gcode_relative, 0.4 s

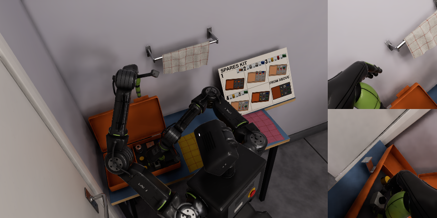R 378 91 40, 17 -7 -98, 40 92 0, 15, tips 16 25 124, 15 65 125, 6 45 63, -10 43 56, -22 42 51. L 481 16 470, 28 -20 -94, -77 54 -34, 96, tips 15 12 123, 21 -106 124, 4 -106 125, -13 -107 122, -28 -104 102. Base. Camera -311 444 1152, 60 -40 -69, -67 -73 -15

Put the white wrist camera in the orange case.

T1 G91 G1 X0.0 Y0.0 Z0.0 A0.0 B0.0 C0.0 S22.7
T1 M100 (thumb) -0.9 -19.0 2.9
T1 M100 (index) -2.6 18.8 3.1
